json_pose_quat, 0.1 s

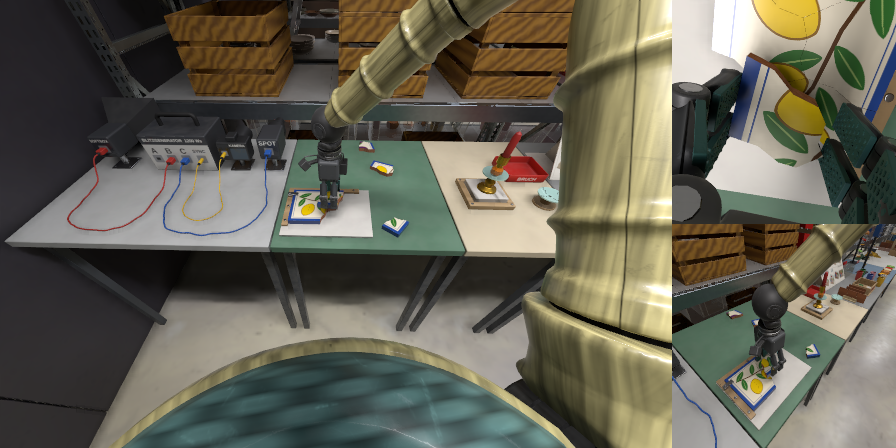R 699 -76 73, 1 0 -100, 97 -24 1, 69. Camera 128 -12 576, 66 -9 -74, -14 -99 0
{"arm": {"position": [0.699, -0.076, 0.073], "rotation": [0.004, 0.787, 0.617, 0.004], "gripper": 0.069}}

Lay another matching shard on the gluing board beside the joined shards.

{"arm": {"position": [0.654, -0.086, 0.067], "rotation": [0.000, 0.768, 0.640, 0.001], "gripper": 0.054}}
